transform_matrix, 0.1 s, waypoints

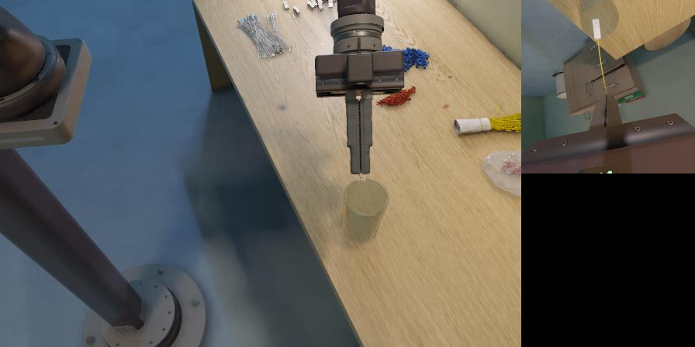R 524 -64 248, -6 -84 -54, 99 -11 7, 0. Camera 413 -406 745, -3 57 -82, 100 -5 -7
matrix: 0.117 0.991 -0.060 0.524 0.535 -0.114 -0.837 -0.064 -0.837 0.066 -0.543 0.248; gripper: 0.000

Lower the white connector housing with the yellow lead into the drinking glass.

matrix: 0.080 0.996 -0.032 0.532 0.504 -0.068 -0.861 -0.081 -0.860 0.053 -0.508 0.249
